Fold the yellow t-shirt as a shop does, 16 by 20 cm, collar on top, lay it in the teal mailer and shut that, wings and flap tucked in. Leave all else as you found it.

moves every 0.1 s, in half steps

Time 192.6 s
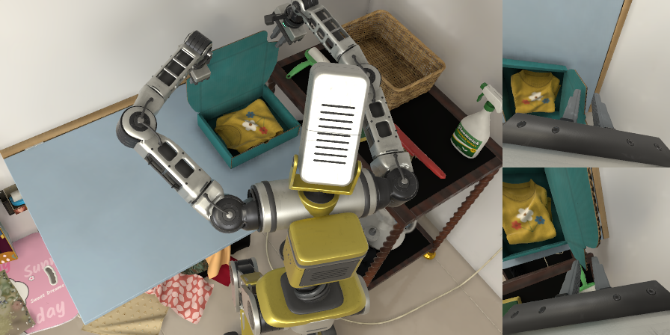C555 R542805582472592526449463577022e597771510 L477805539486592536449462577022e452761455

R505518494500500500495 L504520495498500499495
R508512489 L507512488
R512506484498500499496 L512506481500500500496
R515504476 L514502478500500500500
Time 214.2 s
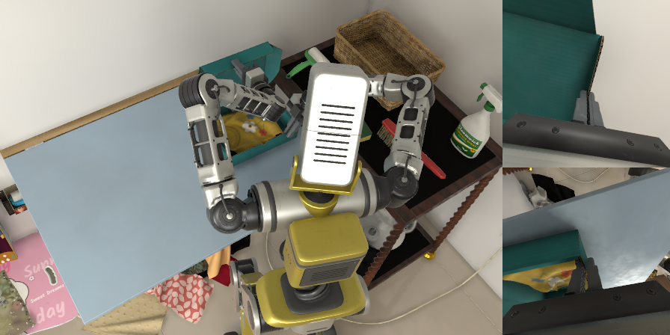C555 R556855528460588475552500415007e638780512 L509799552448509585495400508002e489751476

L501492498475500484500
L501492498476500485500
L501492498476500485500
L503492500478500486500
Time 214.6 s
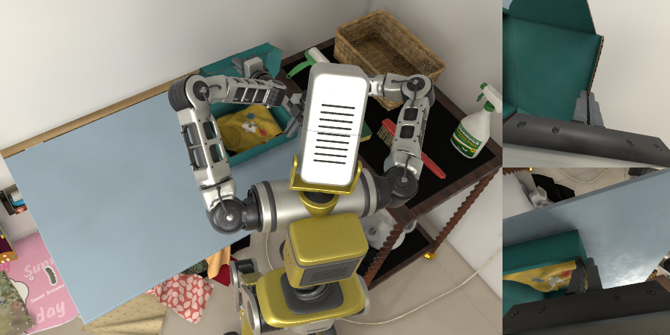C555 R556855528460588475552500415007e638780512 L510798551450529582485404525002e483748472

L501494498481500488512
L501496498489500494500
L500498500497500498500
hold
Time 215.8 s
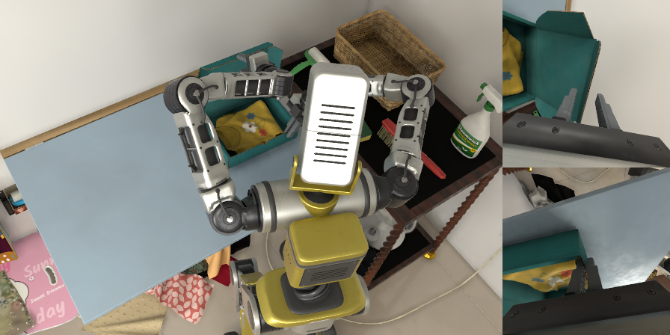C555 R556855528460588475552500415007e638780512 L514791543453545576476411539036e481744466

hold
R500500500500500500514
hold
hold
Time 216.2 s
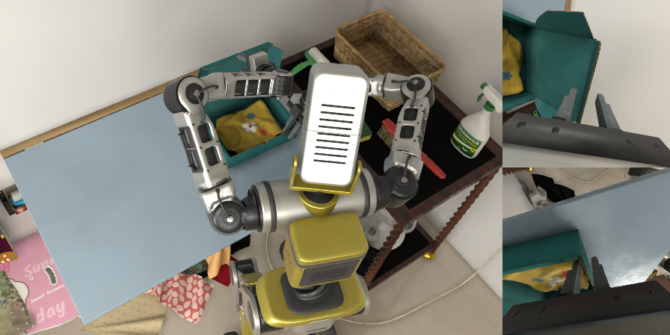C555 R556855528460588475552500415021e638780512 L514791543453545576476411539036e481744466

hold
R500498500500500500504 L501498498500500500504
R506486502506496499500 L495490494493506502500
R511472506511490498504 L486478489485514504503
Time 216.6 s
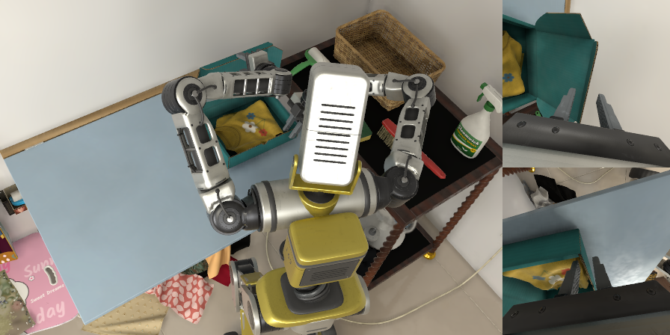C555 R557853529461589477554502416029e639779511 L514790543455548576479412543043e480743465

R516466509514488498500 L481474486483516502500
R518462513514488498504 L481478486482516504503
R522460521517486498500 L481482488482516504500
R523458532521482498505 L481484488482516504504e472496471
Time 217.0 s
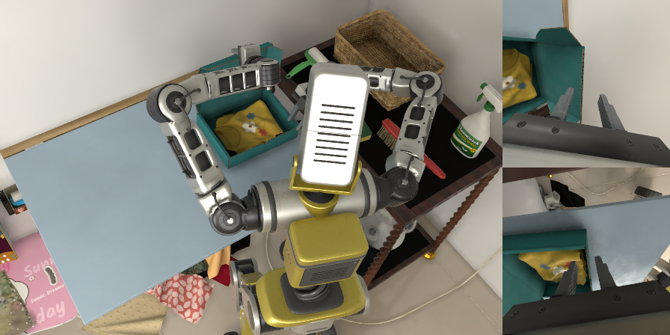C555 R561844532465592484563511423038e642774509 L509785540463557574487419557050e472743459

R527454548522480497500 L477488488482516504500
R531450563522480497505 L478490486482516504503
R529448572522482497500 L477494488482516504500
R527448578524482498505 L477496488482516504503
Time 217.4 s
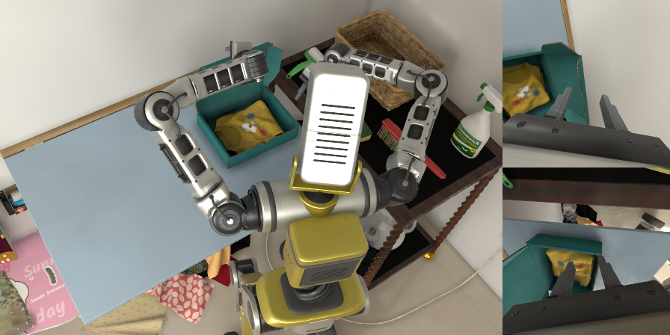C555 R568833547468595496574522436048e643770507 L504783537470566569498427568056e466743453

R519448579524480498500 L477498488482516504500
R511448578522480497505 L475500486482516504503
R501448573522480497500 L469504492481518506500
R491450563522482497503 L461508496480518507503
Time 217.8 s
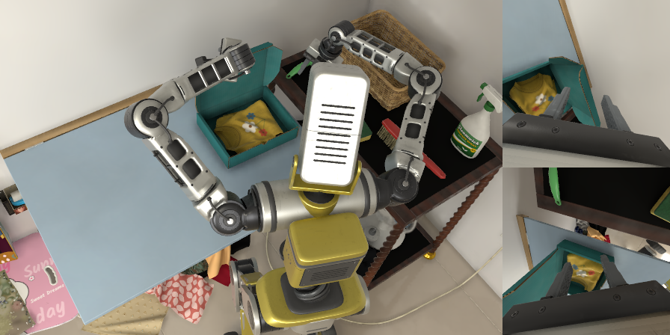C555 R570821563470595507583530453056e639768508 L498783534477574563511438577062e460746450

R477448560522484497500 L453512503478518506500
R466446559520484497504 L446518509476520505503
R456444562518484499500 L442522514478520506500
R452444564518486499503 L445522517479520504503
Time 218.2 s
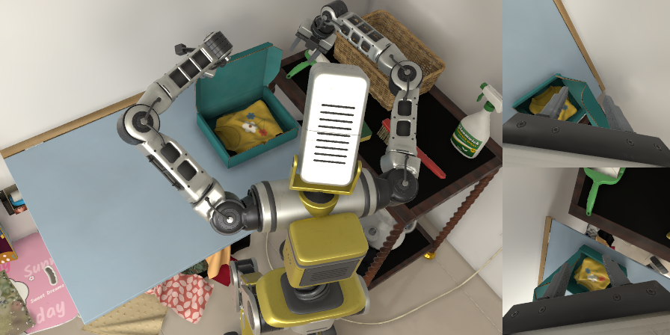C555 R562809577469594517589535469063e625766511 L486787537482583553525452584068e455751449

R458450556517488498500 L461520516482518504500
R465460546514490498500 L473518512484516505500
R470468540514490498504 L482516511486512505500
R473476532514490498500 L486516512490506503500e507500510
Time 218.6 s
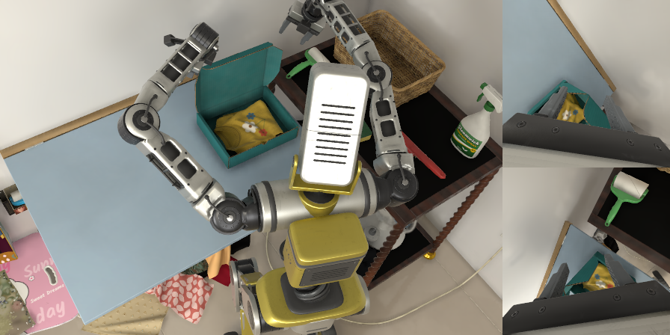C555 R554801586469592524591536481067e605768511 L480791539485588544535463586068e455755452

R474480525516488499500e415518484 L489518512
R475488514513490500500e454508488 L493520512
R474496501508494499500e507492498 L492524514
R470504490507496500500e538482506 L496526515
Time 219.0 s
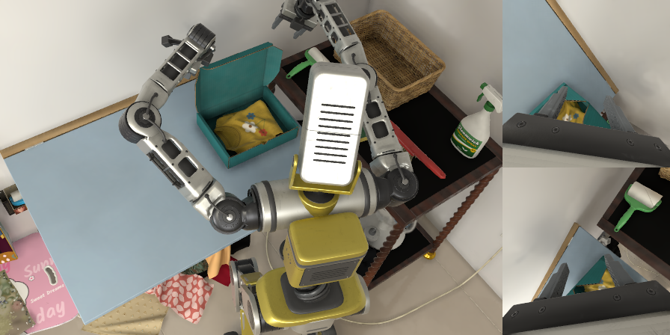C555 R548799588468590530593536490067e595769509 L478796542485589543536464586068e455755454

R460510480506496499500e536486502 L499530514
R450518470506496499500e526488502 L502532514
R444524465506496499500 L504532511
R459522474504496501500 L505526506
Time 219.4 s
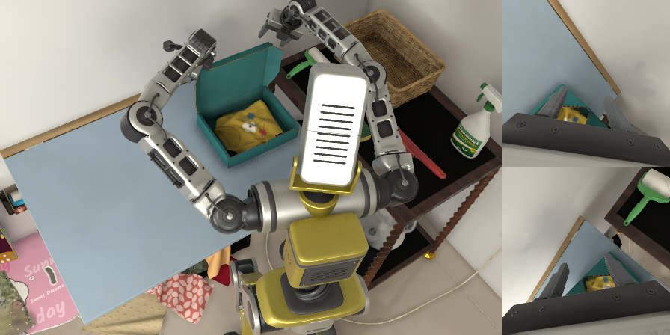C555 R538803582468589532593536494067e601766509 L479803545485589543536464586068e455758457

R481510488502498501500
L502502501
hold
hold
R501500496 L507500498
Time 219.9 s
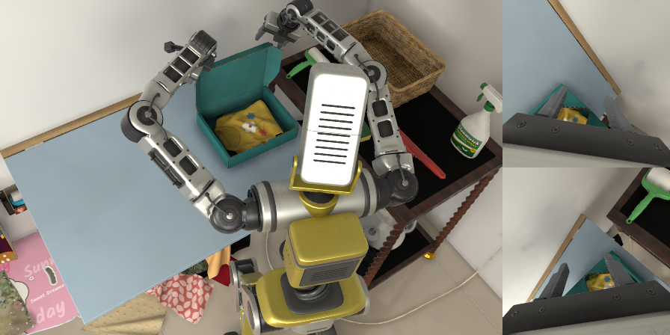C555 R536804581467589533593536495067e601766509 L479804545485589543536464586068e455758457

R501500486 L521500496
R501500478 L528500493
R502502474 L524502491
R499504472 L523502490
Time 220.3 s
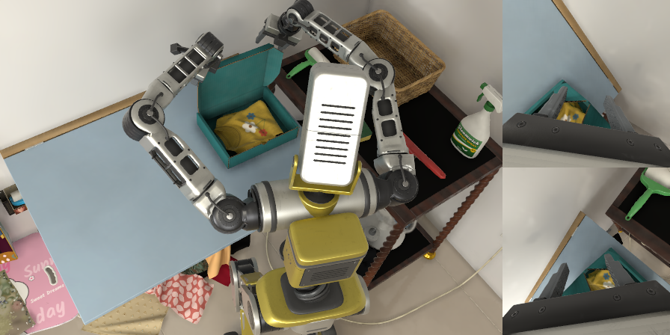C555 R536804577467589533593536495067e606763509 L484804544485589543536464586068e456757458

R496504475 L523502490
R498504476 L524504491
R498504476 L523504492
R499506474 L523506490
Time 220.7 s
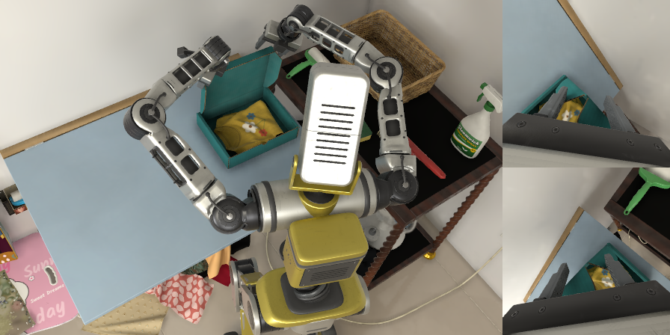C555 R536805572467589533593536495067e610761509 L489805542484589543536464586068e457757458

R500508473 L524508488
R503510470 L524510485
R507514470 L522512481
R511518468 L522516477
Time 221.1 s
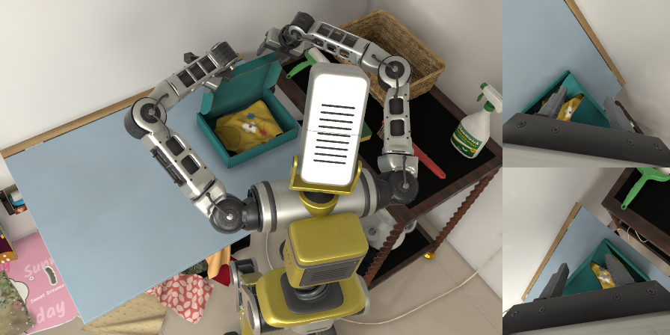C555 R538807566468588534593536495067e616759508 L493807538484589543536465586068e457756458

R514522468 L522520474
R516524469 L520524473
R514526471 L519526474501500498500e496498492
R515528474 L519528474e498496493
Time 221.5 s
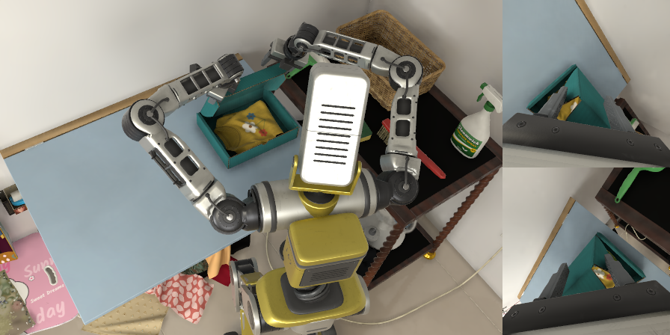C555 R542811559468589533593536495067e623757507 L498811532484589543536464586068e457756456

R515528474 L518528476
R510522480 L513522482
hold
hold
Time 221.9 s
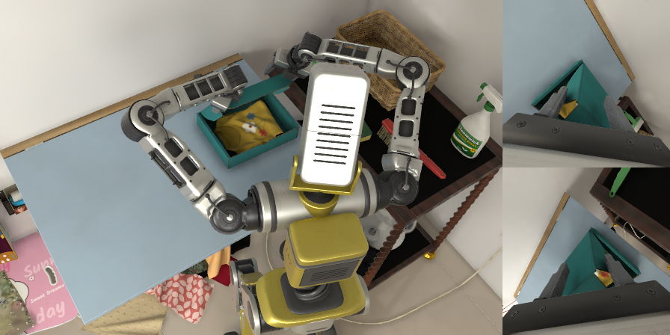C555 R544815555467589533593536495067e626757506 L500815528484589544536464586068e456756456

R497504498 L502504501
R502512491 L505512494
R508522483e511496496 L511522486
R510530480 L513528482
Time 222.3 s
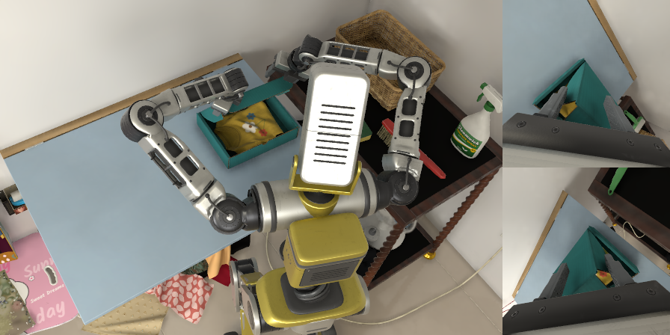C555 R545817554468589533593536495067e628757506 L501817526484589543536464586068e456756456

R510532480500500503500 L514532481503500500500
R510536480 L514536481
R510538480502500501500 L513538482503500500500
R509540482502500501500 L514540485
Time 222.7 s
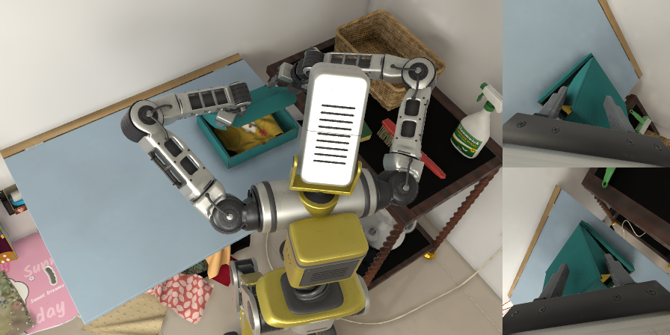C555 R548825549467588534593536496067e631757505 L504825521484588545536463586068e456758457

R509540484500500503500 L512540487503500500500
R508540486500500503500 L510540487
R507540488 L508540489503500500500
R503538490502500501500 L508538493e509504514
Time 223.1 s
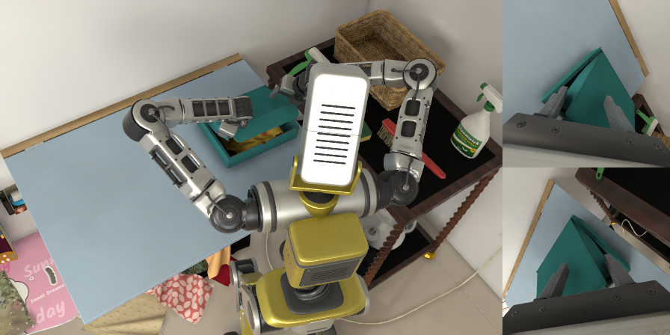C555 R550833545466587535593537496067e632759506 L506833518483587546537462585068e456760460

R503534492502500504500 L506534495502500501500e508508516
R501528496e507522510 L505526496e505510514
R500522497502500501500e507526510 L504522498503500500500
R500512497 L503512500
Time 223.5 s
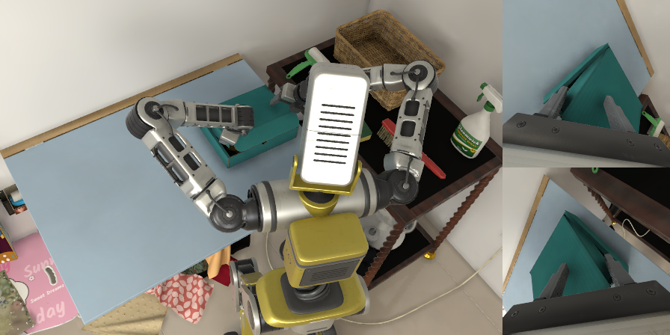C555 R551840544465586537592538497067e633762507 L507840517482586547537462585068e458762463

R498504499
hold
L502502501
hold
R502500504 L497500498
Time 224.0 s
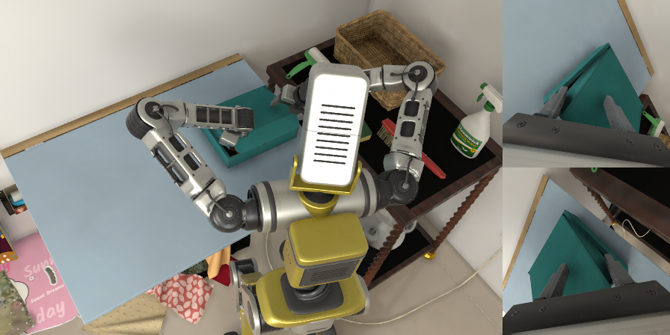C555 R551840544465586537592538497067e633763507 L507840517482586547537461584068e458762463

R507500508 L492494494500502500503
R507500508 L490468493496508499500
L492444491492512501500
L496444492489516502500
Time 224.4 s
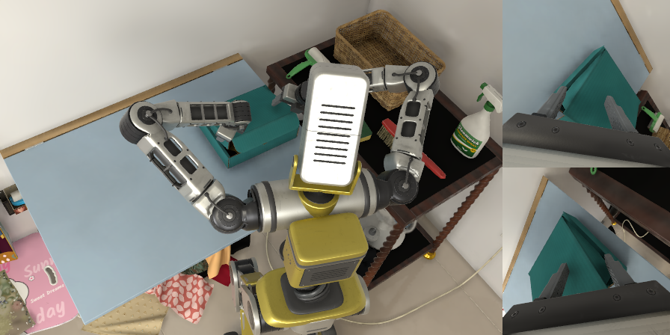C555 R552840545465586537592539497067e635763507 L505832515485588545543465583071e455760457

L500462497488518503505
L500484513486518505500
L500500530485520504505
L501510553485522504500e520506533
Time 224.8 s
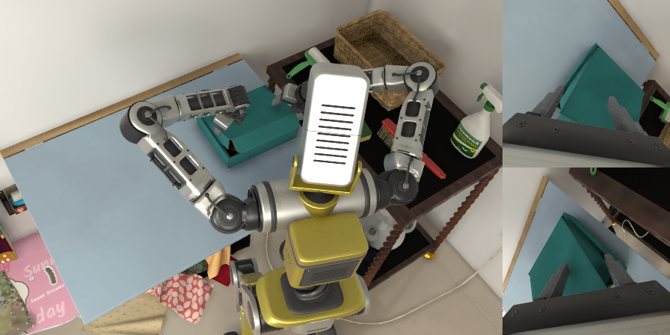C555 R552840545465586537592539497067e635763507 L505829518488592538555474580081e455759457

L501514573485524504504e529510544
L501516586484524505500
L500518590485522504505
L500520587486522505500
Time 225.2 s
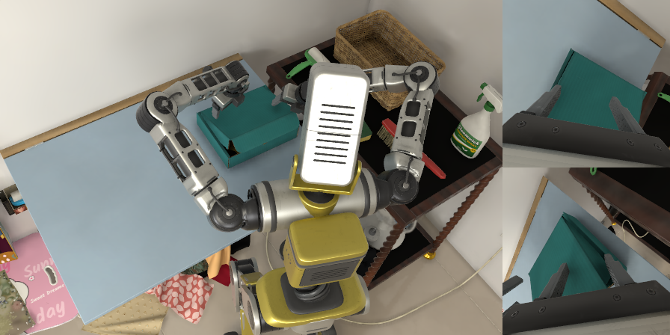C555 R552840545465586537592539497067e635763507 L505832536491596528568485571090e463763468

L499520582486522505500
L500522577488520503500
L499526574490516503504
L499530572492514504500
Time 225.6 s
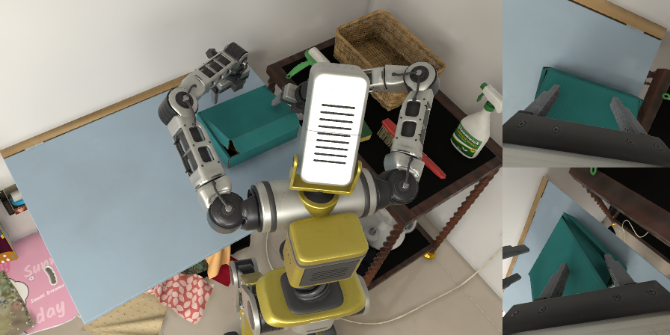C555 R552840545465586537592539497067e635763507 L505838555492598519579495561094e474772480

L498534566492514504500
L499536552492514504500
L499538534493512502500
L498540516496508502500
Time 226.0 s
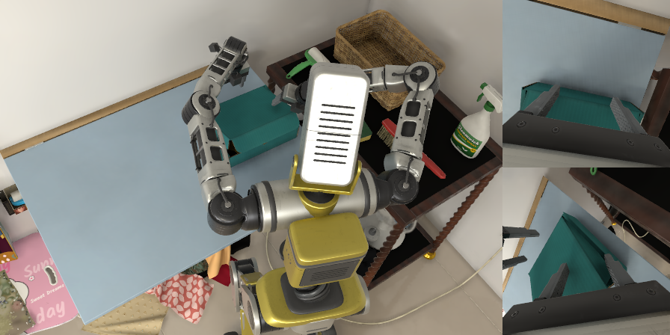C555 R552840545465586537592539497067e635763507 L505846565492599513585500553094e488783488

L499540504499502502503
L502542497502500501500
L505542494
L502526494
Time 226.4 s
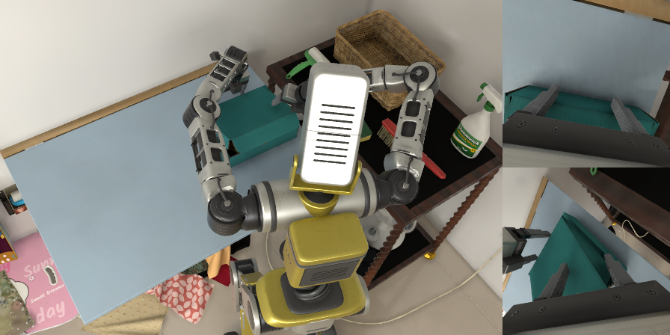C555 R552840545465586537592539497067e635763507 L506855564492599513585500552097e489787489

hold
hold
hold
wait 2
R507480498494510501500
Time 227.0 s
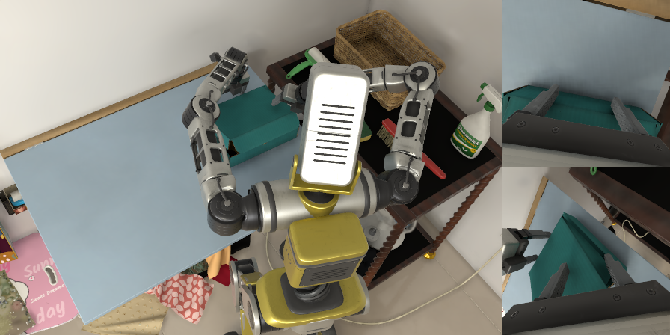C555 R552840545465586536592539496067e635763507 L506855564492599513585500552097e488788489

R514460495492518501500
R515456494490520500500
R513464492490522500500
R512472491490522500500
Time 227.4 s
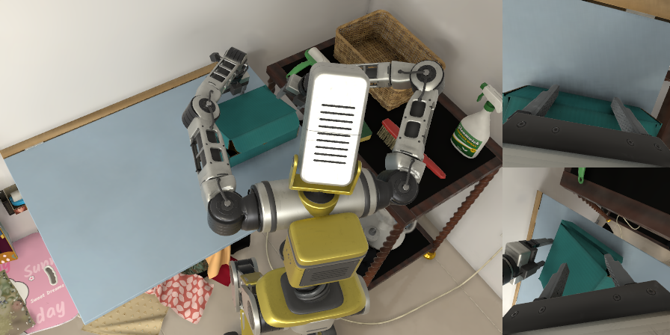C555 R555831544470589535590539478067e637759505 L506855564492599513585500552097e488788489

R508482489490522500497
R499492482487526500497
R489500472486532499500
R477504460483534500500e457478498
